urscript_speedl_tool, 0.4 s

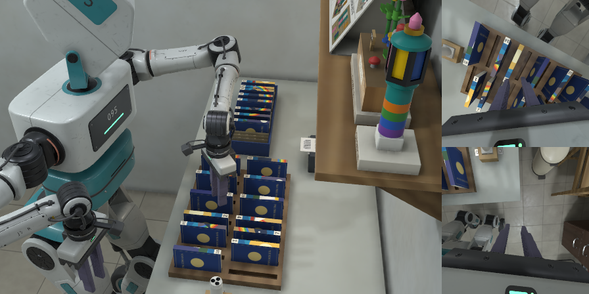R -310 1010 785, 0 100 0, -36 0 -93, 32. L -19 1045 1100, 0 100 1, -42 -1 91, 32. Base. Camera 1191, -1 62 79, 100 1 0

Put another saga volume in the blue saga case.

speedl(in_tool([0.000, 0.000, 0.000, 0.00, 0.00, 0.00]), a=5) # right
rq_move(191) # right
speedl(in_tool([0.148, -0.237, 0.040, 0.00, 0.01, 1.05]), a=5) # left
rq_move(191) # left
set_base([0.000, 0.000, 0.000])
